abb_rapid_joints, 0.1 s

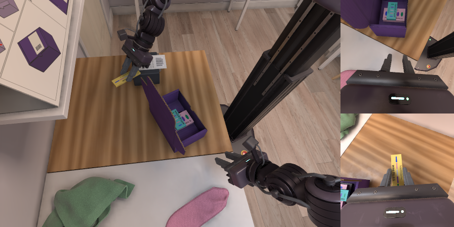R joints 25 59 -77 99 2 -32 73, 467 -233 104, 61 13 -78, 20 -98 0, 31. L joints -9 57 -31 101 -45 -5 2, 313 197 95, 10 -57 -82, -99 -6 -8, 30. Torso joints 920. Base. Camera 548 241 668, -24 -40 -88, -89 46 4
T_ROB_R: MoveAbsJ [25.0,59.1,-77.5,99.3,1.9,-32.0,73.2], vmax, fine, tool0;
T_ROB_R: g_MoveTo 30.7;
T_ROB_L: MoveAbsJ [-9.5,56.6,-31.0,100.5,-45.4,-5.1,2.4], vmax, fine, tool0;
T_ROB_L: g_MoveTo 30.1;
Set_torso [919.9];
Set_base [0.0,0.0,0.0];

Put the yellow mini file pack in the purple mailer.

T_ROB_R: MoveAbsJ [22.1,62.7,-80.3,105.1,6.6,-29.2,66.0], vmax, fine, tool0;
T_ROB_R: g_MoveTo 26.2;
Set_base [0.1,-0.1,0.0];
